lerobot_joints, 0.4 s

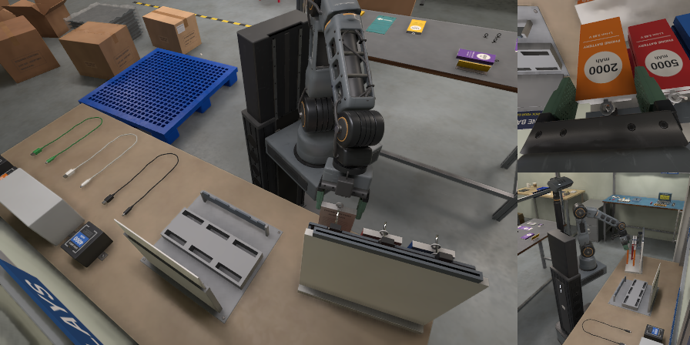R joints 30 -14 134 -12 42 32, 331 -188 231, 20 -28 -94, 81 59 0, 77. Torso joints 521. Base. Camera 545 -506 786, -56 31 -77, 56 83 -7
{"j1.pos": 30.3, "j2.pos": -13.7, "j3.pos": 134.3, "j4.pos": -12.0, "j5.pos": 41.6, "j6.pos": 31.6, "grip.pos": 82, "t1.pos": 520.9, "forward.pos": 0.0, "left.pos": 0.0, "turn_left.pos": 0.0}

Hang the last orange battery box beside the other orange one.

{"j1.pos": 31.8, "j2.pos": -9.5, "j3.pos": 132.0, "j4.pos": -11.8, "j5.pos": 39.6, "j6.pos": 30.3, "grip.pos": 81, "t1.pos": 521.0, "forward.pos": 0.0, "left.pos": 0.0, "turn_left.pos": 0.0}
